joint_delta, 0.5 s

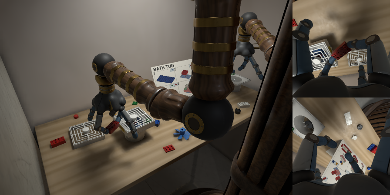R joints 16 -11 15 118 3 -107 -119, 389 -440 969, 0 0 -100, 0 100 0, 42, tips 0 -31 163, 146 0 157, 0 31 163, -146 0 157. L joints -9 -15 20 111 5 -96 -71, 414 346 899, 1 1 -100, -49 87 0, 56, tips 0 38 171, 116 0 177, 0 -38 171, -123 0 174. Torso joints 638. Base. Camera -222 566 1432, 73 -45 -51, -54 -84 -2

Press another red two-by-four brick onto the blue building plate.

R500501500499500500500501t500500501i500500500m500500500r500500500 L390434396593491475396486t500475484i500500500m500536477r500500500 B500500500
